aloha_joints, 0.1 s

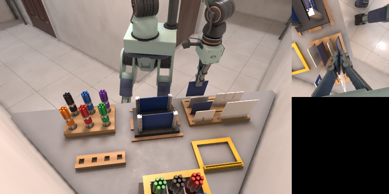R joints -26 19 18 122 -9 41 -52, 324 268 145, 0 0 -100, -98 -22 0, 2. Torso joints 362. Base. Camera 887 119 625, -68 -9 -73, -13 99 0
[-0.457, 0.328, 0.321, 2.122, -0.155, 0.708, -0.911, 0.01, 0.362, 0.000, 0.000, 0.000]

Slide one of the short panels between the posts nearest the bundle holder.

[-0.412, 0.257, 0.305, 2.089, -0.104, 0.817, -0.886, 0.00, 0.362, 0.000, 0.000, 0.000]
